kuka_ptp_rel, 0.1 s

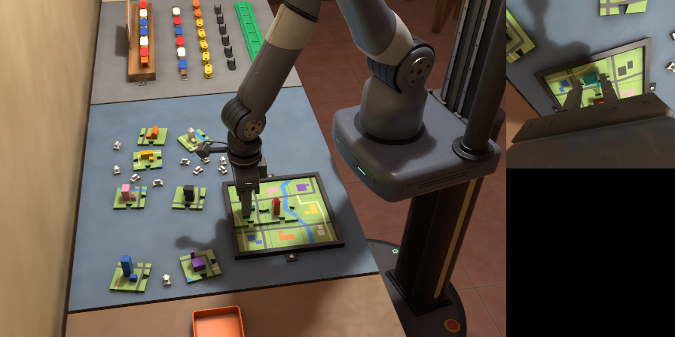R joints -8 44 103 0 32 21, 445 58 902, 0 0 -100, -21 -98 0, 35. Torso joints 589. Base. Camera 753 916 1768, -27 -71 -64, -93 36 -1

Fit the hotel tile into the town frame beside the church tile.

PTP_REL {A1 0.84, A2 -0.52, A3 -1.17, A4 0.01, A5 1.70, A6 -0.85}
